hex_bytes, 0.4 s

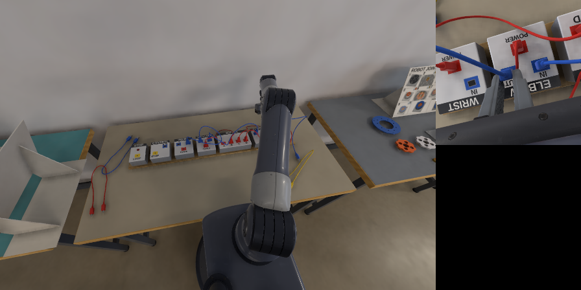R 266 665 620, 8 89 -45, -98 0 -18, 15. Base. Head -10 54. Camera 770, 0 81 59, 100 0 0

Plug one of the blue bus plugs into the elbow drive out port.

800800800800800800FFF800800800800800
